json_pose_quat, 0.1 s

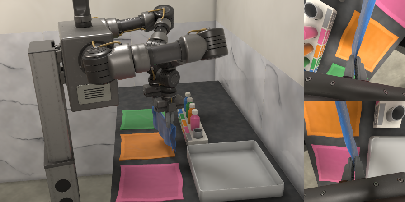R 349 -88 183, 0 0 -100, 100 3 0, 5. L 343 87 184, 0 0 -100, -100 -4 0, 5. Base. Camera -50 -1403 855, 22 90 -38, 96 -26 -5
{"right": {"position": [0.349, -0.088, 0.183], "rotation": [0.001, 0.697, 0.717, 0.001], "gripper": 0.005}, "left": {"position": [0.343, 0.087, 0.184], "rotation": [0.001, -0.719, 0.695, 0.002], "gripper": 0.005}, "base": [0.000, 0.000, 0.000]}

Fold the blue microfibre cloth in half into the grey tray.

{"right": {"position": [0.348, -0.088, 0.183], "rotation": [0.002, 0.697, 0.717, 0.001], "gripper": 0.006}, "left": {"rotation": [0.001, -0.719, 0.695, 0.001], "gripper": 0.006}, "base": [0.005, 0.000, -0.097]}
